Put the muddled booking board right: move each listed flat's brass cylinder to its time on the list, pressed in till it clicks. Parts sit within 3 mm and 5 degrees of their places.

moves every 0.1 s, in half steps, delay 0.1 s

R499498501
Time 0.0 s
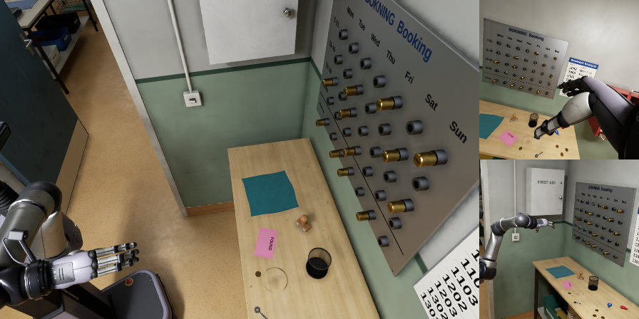C548 R426635315541568560590458486081t513490603i518589604m503590605r489590602e363644354

R499492501
R497478503e500482500
R497462503e500464500
R499448504e500450500
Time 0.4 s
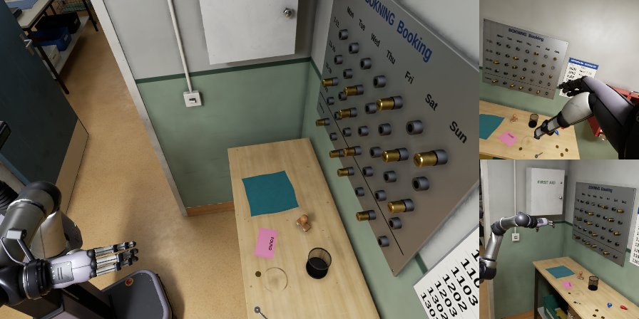C548 R426633315541568560590458486081t513490603i518589604m503590605r489590602e363643354

R499444504e500448500
R500450503e501448501
R499468501e501462501
hold
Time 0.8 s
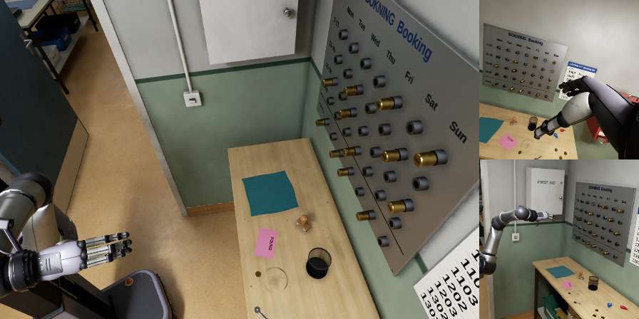C548 R426624315541568560590458486081t513490603i518589604m503590605r489590602e363634354

hold
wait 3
Ri501500500r500489501
Rm501500500r500467495
Ri502500500m502500500r501448473
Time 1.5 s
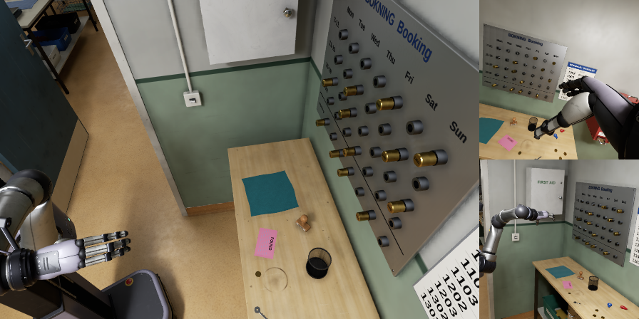C548 R426624315541568560590458486081t513490603i518589604m503590605r489588602e363632354

Rr502456458
Rr502477459
hold
Rr500501492
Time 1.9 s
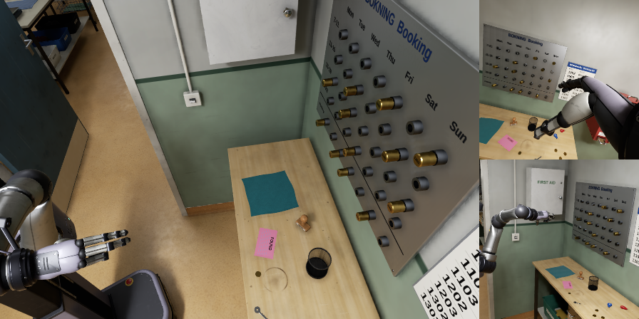C548 R426624315541568560590458486081t513490603i520589604m505590605r491534565e363632354

Rt500501501i500497501m500498500r500500498
R506506505499496499500t500510501i500487501m500490500r500500499
R515516511497488494500t500513501i500486501m500488500
R530534520495480490500t500512501i500488500m500488500
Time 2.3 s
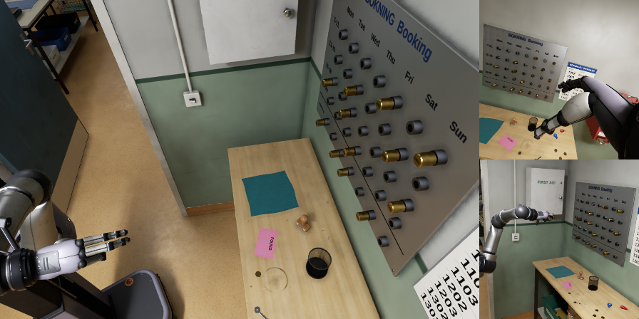C548 R426624315541568560590458486081t513491603i520585605m505587605r492534556e363632354

R542548528495470485500i500490500m500488500
R551560536497466480500i500491500m500488500
R554568542498462476500t500503498i500496500m500495500
R553572549499462475500t500508499i500497500m500495500
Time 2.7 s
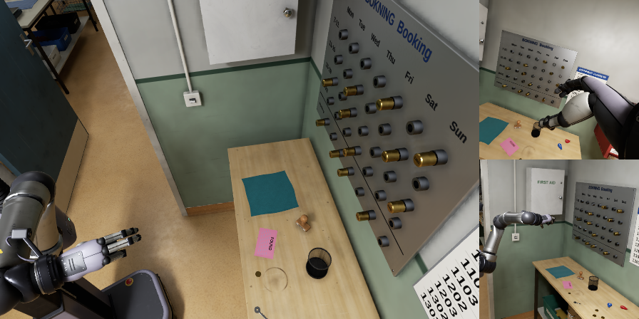C548 R433631319537567565587451501054t513504605i520569606m505571605r492534555e366633353

R550574552500464470500t500501500m500498500
R547576558502468469500t500513499i500491498m500491498r500500499
R544576561505470466500t500504500i500499500m500499500r500501500e527512492
R540576565507474463500t501516498i500493499m500493499r500500499e522510491
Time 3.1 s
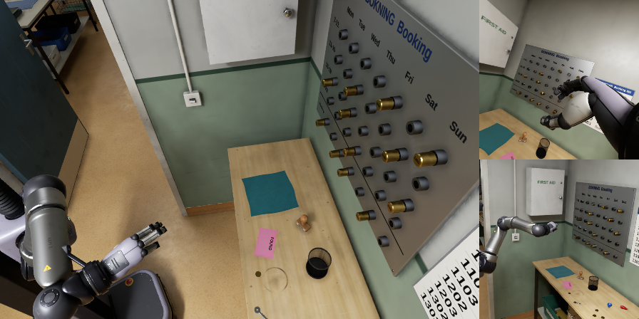C548 R442644327533561572575437519044t513509605i520565605m505565605r492534555e372635352

R535576568509476462500t500499500i500504501m500503501r500500501e522510488
R531574573511482461500i500503500e519508485
R525570576513486460500e521512489
R521566577514490461500e519510488
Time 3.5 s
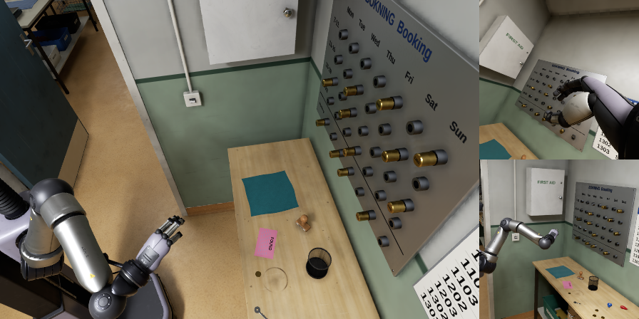C548 R448657339534549580556421525036t513516604i520564605m505564605r492534556e376637350

R515564577516494463500e519512488
R510560580516500463500e516508482
R504556581517504464500e516508485
R498550581516510468500e517510494
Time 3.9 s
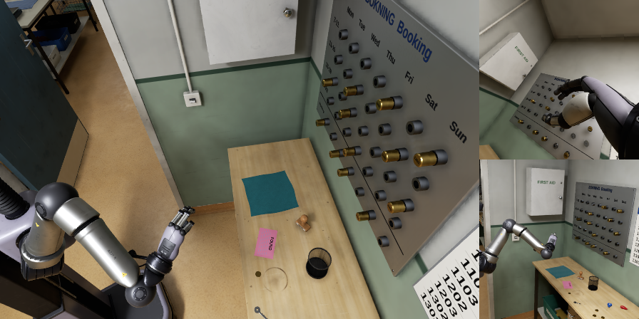C548 R452668353540533586535408519040t513513604i520566605m505566605r492534556e379639348

R494548579516512471500e518510492
R490542578515516473500e515510495
R486538577515518475500e515510487
R480534577512522478500e511510497
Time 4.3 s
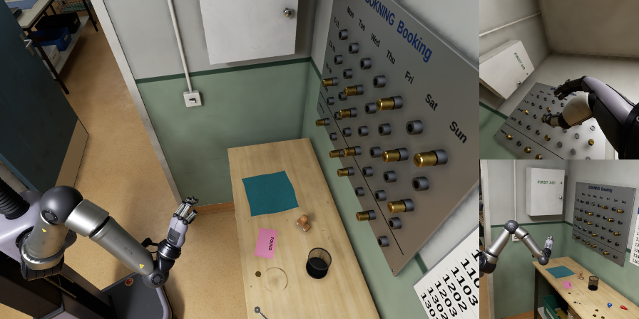C548 R452676366550516585519402507040t513513604i520566605m505566605r492534556e382640347

R476530576512524481500
R471526575509526484500
R467522573507526487500
R464516571504528490500
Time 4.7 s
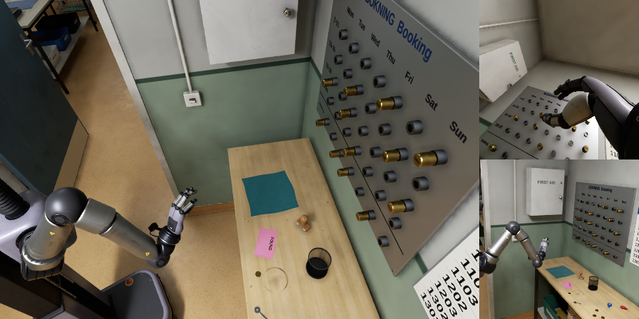C548 R449681379562502578507400498040t513513604i520566605m505566605r492534556e384642348

R460512566501528493500
R455508562500528494500
R451504561498528496500
R451502555494526497500
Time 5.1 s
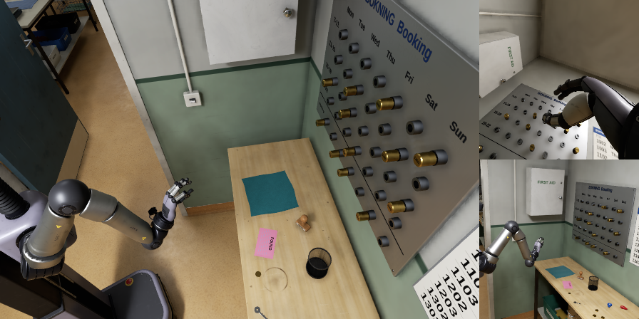C548 R443684390575498566501400495040t513513604i520566605m505566605r492534556e382642354

R452500548493524499500
R457496537492520500500
R466496528494514500500e467488527
R477496519496508502500
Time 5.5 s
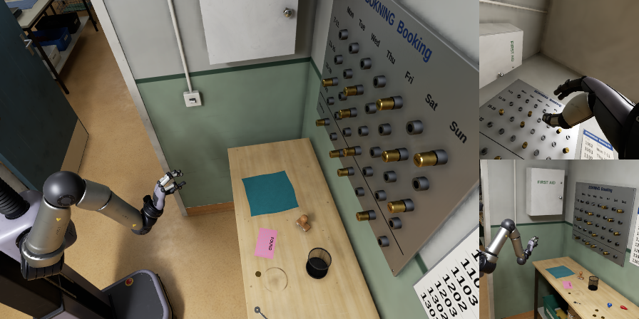C548 R436684398584499554500400498040t513513604i520566605m505566605r492534556e377640359

hold
hold
hold
hold
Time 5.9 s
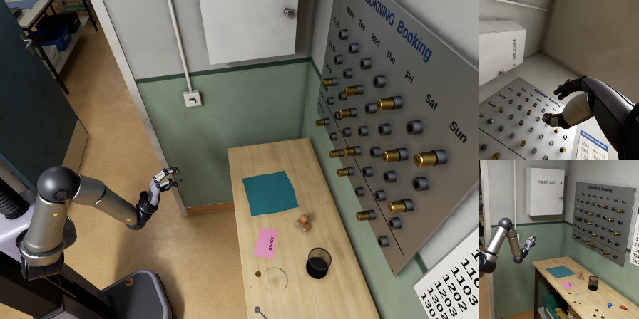C548 R433684400586500551500400500040t513513604i520566605m505566605r492534556e374639362

hold
hold
R497496503
hold
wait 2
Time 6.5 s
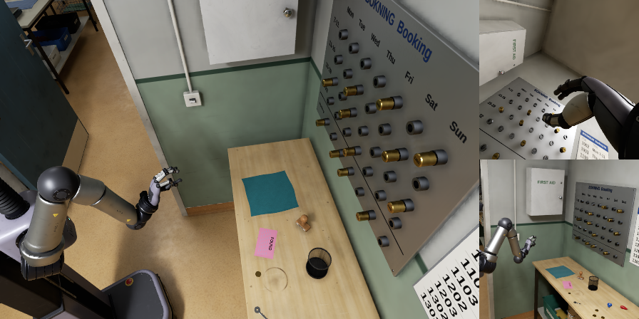C548 R433684400586500551500400500040t513513604i520566605m505566605r492534556e373639362

hold
Re515500478
Re536502446
Re554508419
Re559518405
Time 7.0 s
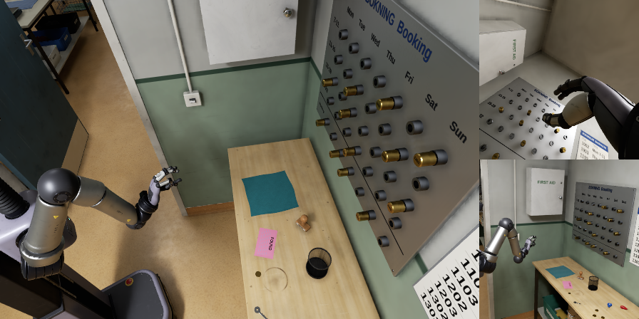C548 R433684401586500551500400500040t513513604i520566605m505566605r492534556e376639358

Re559526402
Re556536402
Re555544403
Re552554406
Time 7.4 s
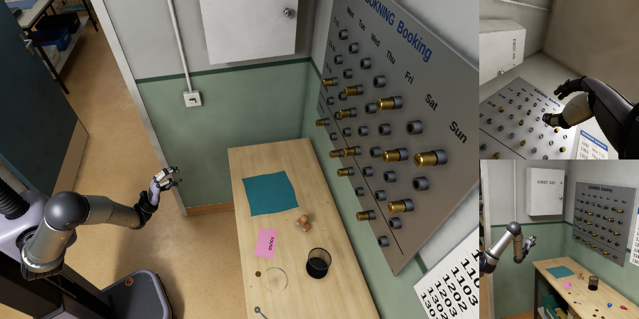C548 R433684400586500551501400500040t513513604i520566605m505566605r492534556e386643342

Re548562408
Re542570414
Re537576417
Re531580425
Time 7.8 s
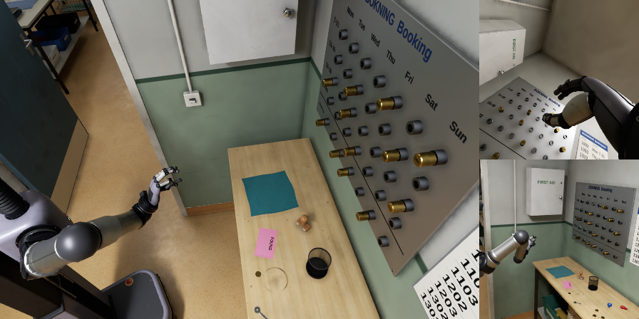C548 R433684400586500551501400500040t513513604i520566605m505566605r492534556e394653326

Re521562448
hold
hold
hold
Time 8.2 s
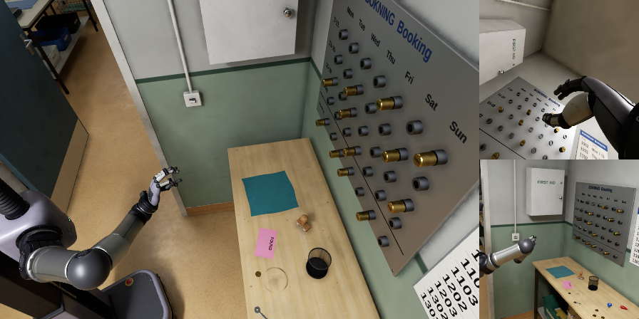C548 R433683400586500551500400500040t513513604i520566605m505566605r492534556e399664316

hold
hold
hold
B505501498
B513503494
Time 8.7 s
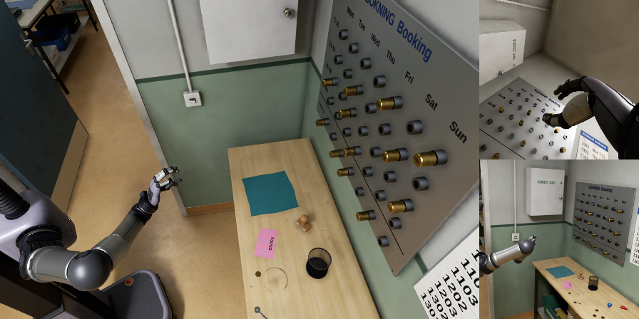C548 R433683400586500551500400500040t513513604i520566605m505566605r492534556e399664316

B522505489
B529507485
B537509482
B544511479
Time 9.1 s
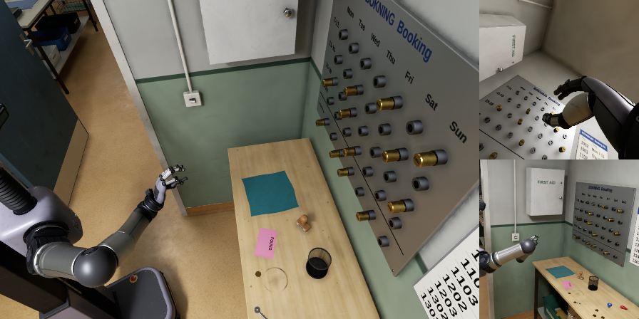C548 R440683402587500549500400500040t513513604i520566605m505566605r492534556e403664319

B551512475
B556513472
B561514470
B565515469
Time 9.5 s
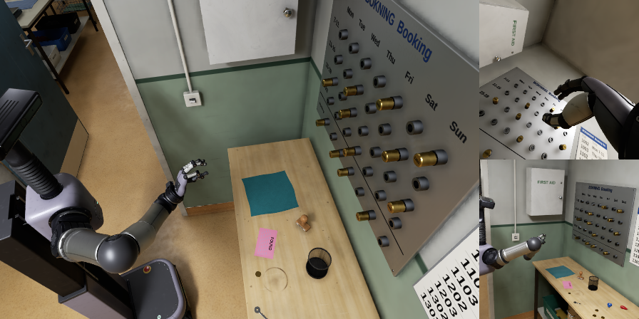C548 R458683407591500543500400500040t513513604i520566605m505566605r492534556e416664327

B568515467
B569516466
B570516466
B570516466
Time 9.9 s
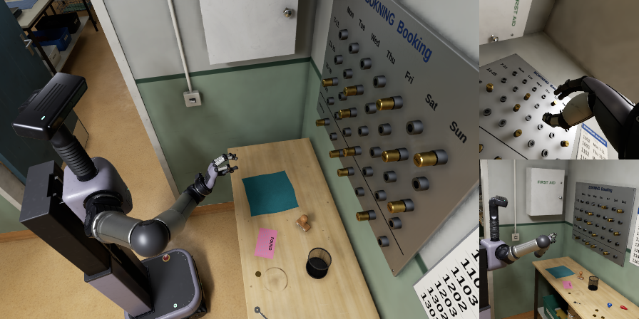C548 R484683412594500534500400500040t513513604i520566605m505566605r492534556e433664336

B568515467
B565515468
B562514470
B558513472
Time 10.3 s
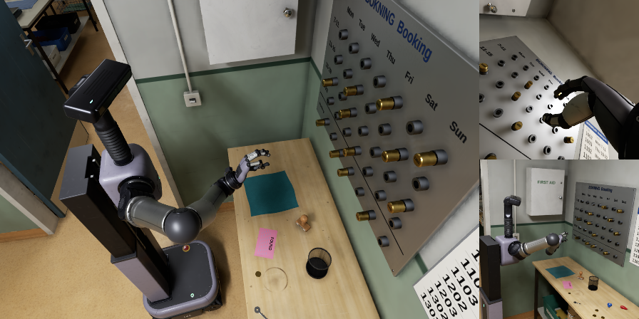C548 R510684414597500524500400500040t513513604i520566605m505566605r492534556e452664344

B552512474
B545511477
B538509481
B531507485
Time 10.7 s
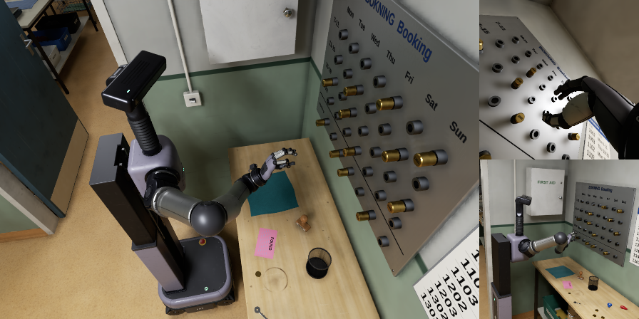C548 R531684414599500516500400500040t513513604i520566605m505566605r492534556e467664348

B523505489
B515504493
hold
hold
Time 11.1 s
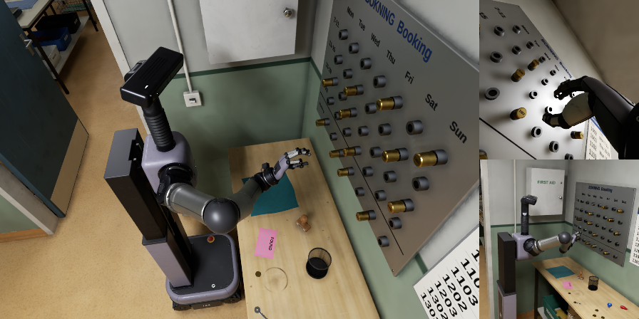C548 R540684413599500513500400500040t513513604i520566605m505566605r492534556e475664350

hold
hold
hold
hold
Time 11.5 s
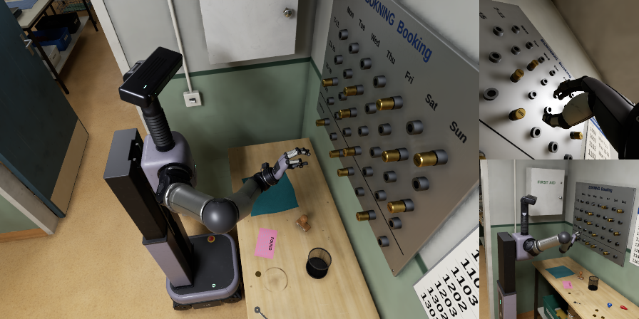C548 R540683413599500513500400500040t513513604i520566605m505566605r492534556e475664350

hold
hold
R507498504
R520500508
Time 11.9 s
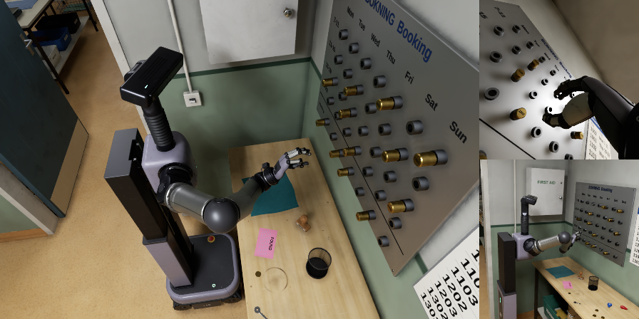C548 R540683413599500513500400500040t513513604i520566605m505566605r492534556e475664350

R544502514
R567504519
R591506522
R607506526
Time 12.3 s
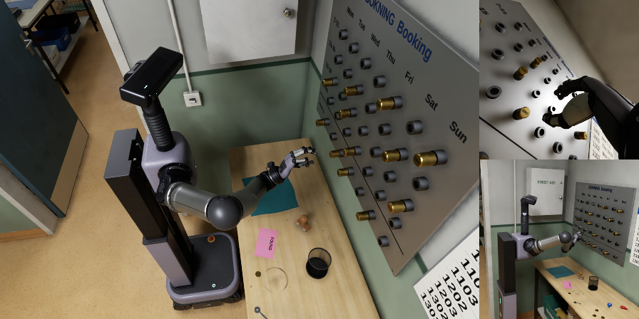C548 R546684415599500513500400500040t513513604i520566605m505566605r492534556e478664353

R608504525
R601502521500502500500
R584500516
R567498510
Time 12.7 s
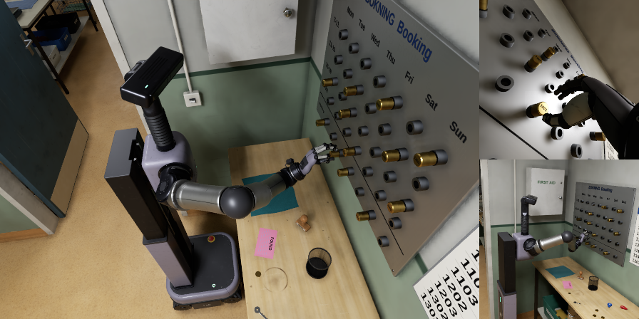C548 R565685419599500513500400500040t513513604i520566605m505566605r492534556e485666362

R546498507
R528498505
R513498504
hold
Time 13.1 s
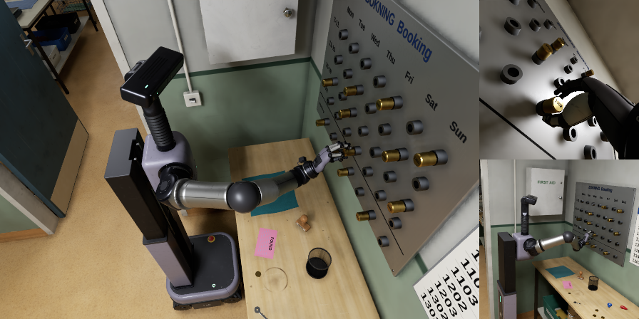C548 R575685420599500512500400500040t513513604i520566605m505566605r492534556e489668367

hold
R497498503
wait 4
R496498504
hold
hold
hold
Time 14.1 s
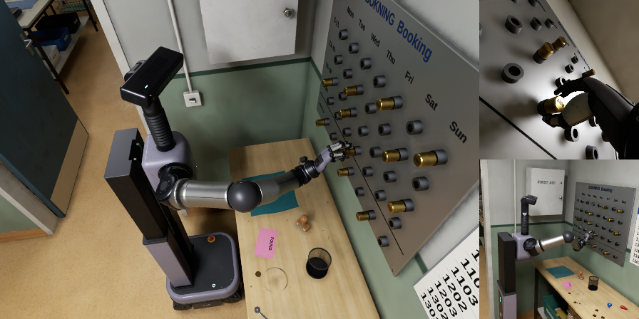C548 R576685420599500512500400500040t513513604i520566605m505566605r492534556e489669368

Rt501507500i498494500m498494500
Rt502519500i499492501m498491502
Rt503525498i499486498m499485496
Rt502522497i499485497m500485495
Rt503529492i499484495m500483493
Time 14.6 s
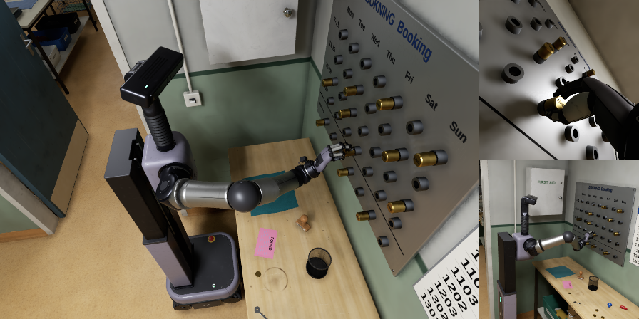C548 R575685420599500512500400500023t514523605i519558606m503559606r492534556e489669368

Rt503535487i499483494m500484492
Rt502535487i499483494m501484493
Rt501536486
Rm502484493
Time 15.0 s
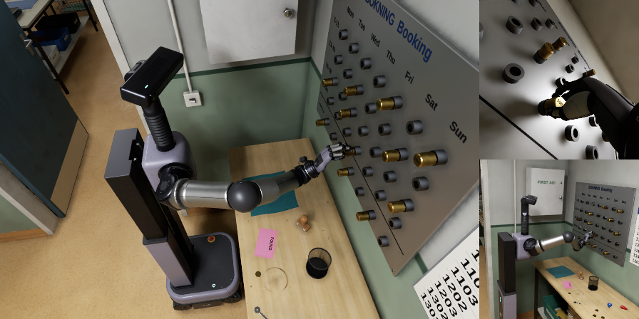C548 R575685420599501512501400500019t514524607i520555605m502556605r492534556e489668368

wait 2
R490496502
R482496499
R469496498
R455496496
